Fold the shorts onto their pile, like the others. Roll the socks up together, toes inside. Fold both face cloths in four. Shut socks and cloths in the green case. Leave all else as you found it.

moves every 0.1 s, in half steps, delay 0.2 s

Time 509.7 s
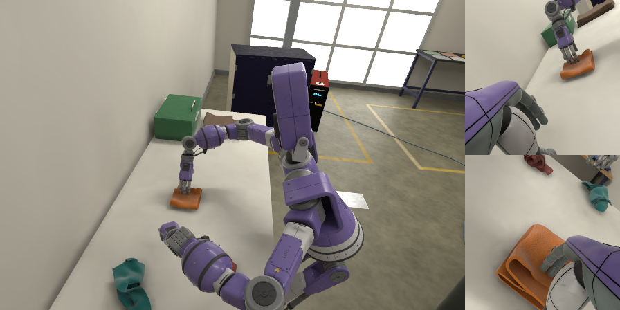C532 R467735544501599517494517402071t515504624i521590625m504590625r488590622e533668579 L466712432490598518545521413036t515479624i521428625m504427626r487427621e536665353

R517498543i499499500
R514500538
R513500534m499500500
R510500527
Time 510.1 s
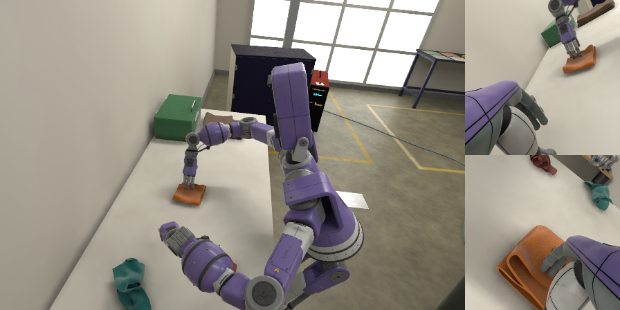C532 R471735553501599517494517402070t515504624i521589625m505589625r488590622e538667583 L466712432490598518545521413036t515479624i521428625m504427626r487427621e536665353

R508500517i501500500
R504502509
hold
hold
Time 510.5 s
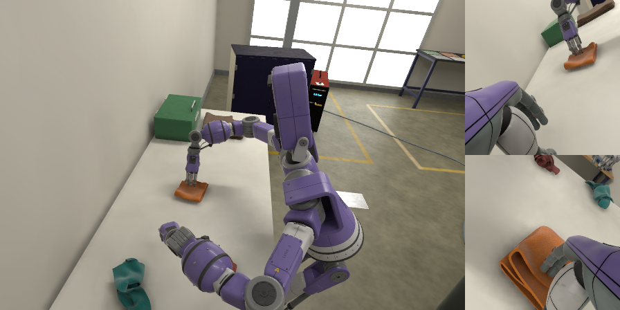C532 R473735558501599517494517402070t515504624i521589625m504589625r488590622e541666584 L466712432490598518545521413036t515479624i521428625m504427626r487427621e536665353

hold
R500502500
R500508500
R500512500
Ri500500501m501500501
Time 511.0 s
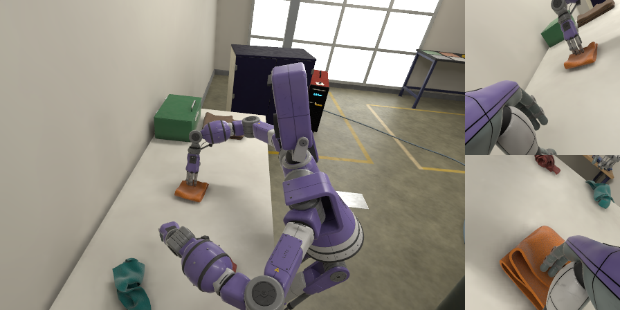C532 R473735559501599517494517402070t515504624i521589625m504590625r488590622e541667584 L466712432490598518545521413036t515479624i521428625m504427626r487427621e536665353

R499504506
R501502516
R502502528m500499500
R502502540i499499500
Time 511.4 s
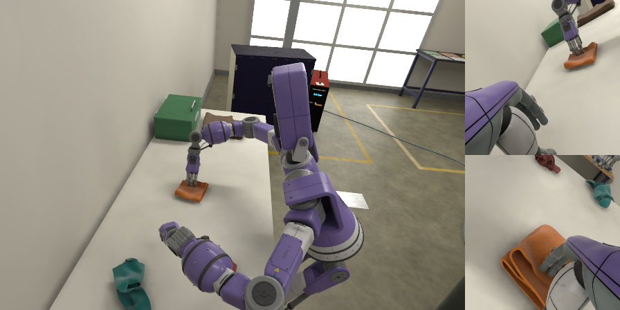C532 R473736560501599517494517402071t515504624i521590626m504590626r488590622e540667584 L466712432490598518545521413036t515479624i521428625m504427626r487427621e536665353

R502500547
R502498547
R502498549
R504500548
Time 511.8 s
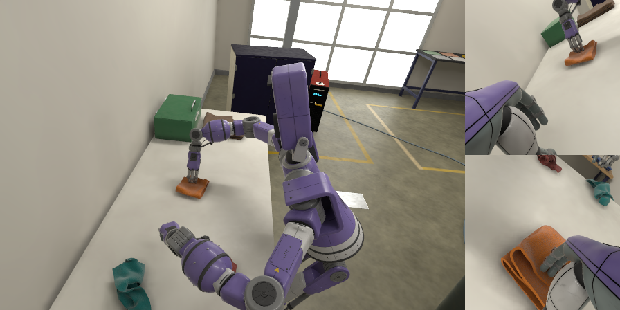C532 R473736568501599517494517402071t515504624i521590626m504590626r488590622e541667585 L466712432490598518545521413036t515479624i521428625m504427626r487427621e536665353

R504498546i500499499
R501498545m500498499
R501498545
R502498547m500499500
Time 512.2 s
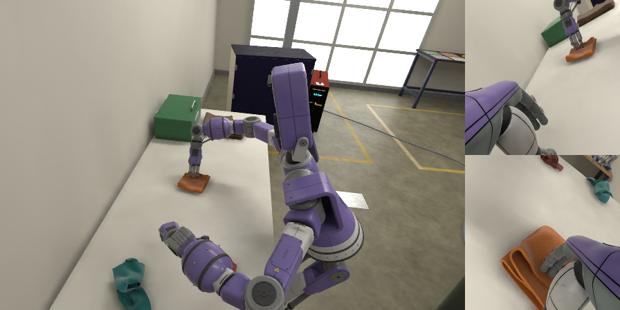C532 R474736577501599517494517402070t515504624i521589625m504590625r488590622e541667585 L466712432490598518545521413036t515479624i521428625m504427626r487427621e536665353

R501498545
R501500545
R502500547
R502500547
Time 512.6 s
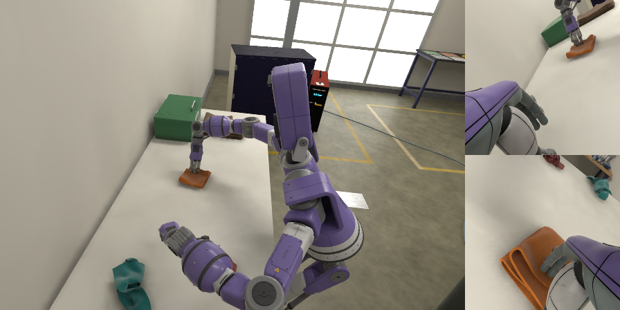C532 R475735586501599517494517402070t515504624i521589625m504589625r488590622e540667584 L466712432490598518545521413036t515479624i521428625m504427626r487427621e536665353

R503502542
R502504538m499500500
R501504533
R501502524m500501500
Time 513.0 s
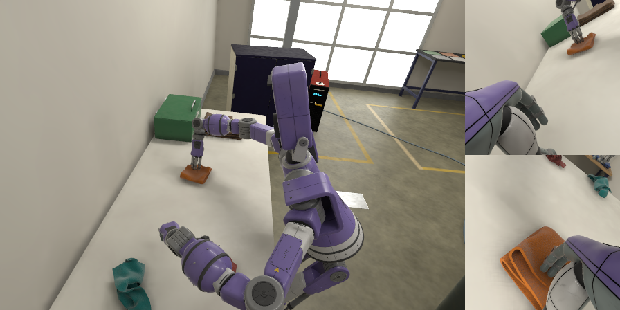C532 R475735596501599517494517402070t515504624i521589625m504589625r488590622e536668581 L466712432490598518545521413036t515479624i521428625m504427626r487427621e536665353

R501502514i501500501
R499502506
hold
hold
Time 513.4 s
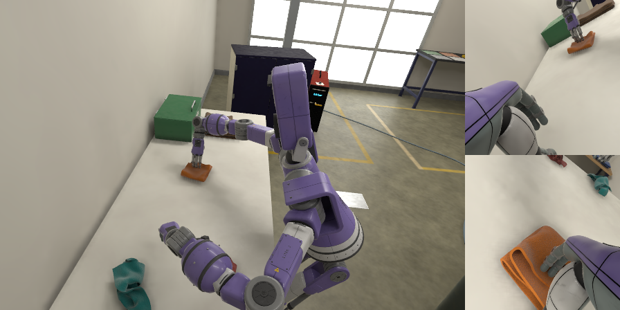C532 R475736600501599517494517402070t515504624i521589626m504590625r488590622e531668577 L466712432490598518545521413036t515479624i521428625m504427626r487427621e536665353

R500478502t500503500i500498500m500497500r500498500 L500496492500496500500t500502500i500498500m500499500r500498500
R500454500500502500500t500506500i500493500m500492500r500492500 L500490482500492498500
R501432484498504502500i500490500m500495500r500494500 L499482467497482497500
R501426465497504505500t500505500i500496500m500495500r500495500 L497478456495476497500
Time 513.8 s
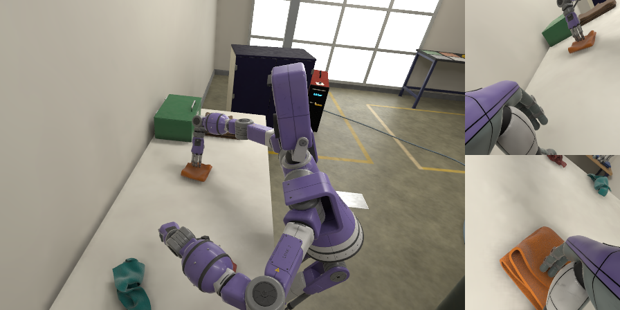C532 R475733600501598517494517402067t515506624i521588626m504588625r488589622e531667578 L466711431490598518547520414038t515479624i521427625m504427626r487426621e536664353

R501432438495504507500t500505500i500497500m500496500r500496500 L496480454495474497500
R501450418493504506500t500503500i500498500m500499500 L498486460495478495500
R500466406493504506500t501514499i500490499m500497500e541486522 L497492466497480495500
R500472402493504506500t500502500i500498500m500499500e530488516 L495492468497482497500
